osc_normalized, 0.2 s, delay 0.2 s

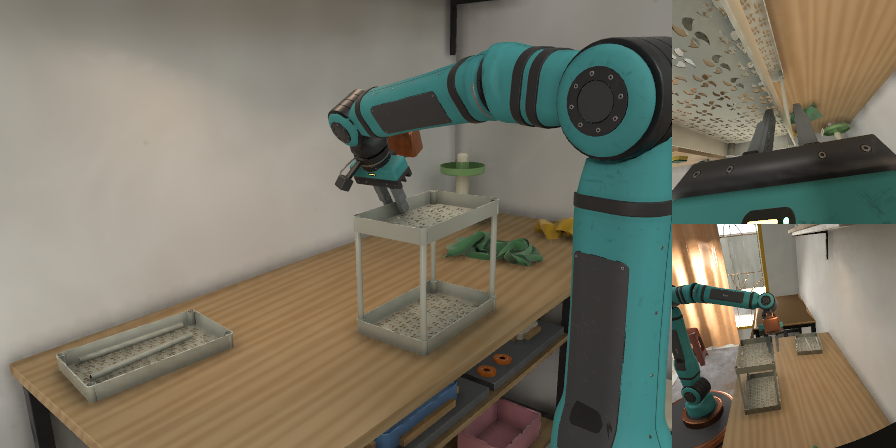R 522 -368 235, -9 -52 -85, 99 -17 0, 26. Base. Camera -16 685 518, 53 -81 -26, -84 -54 -4

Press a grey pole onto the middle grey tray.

[-0.001, 0.013, 0.054, 0.000, 0.000, 0.000, 0.52, 0.000, 0.000, 0.000]
